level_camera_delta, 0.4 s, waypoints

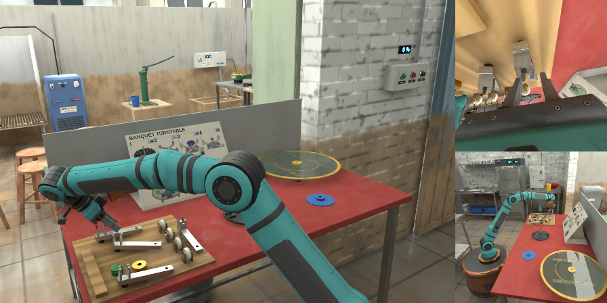R -380 568 1043, 53 78 32, -51 0 86, 37. Camera 626, -1 30 95, 100 3 0

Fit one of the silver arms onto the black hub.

R500525500
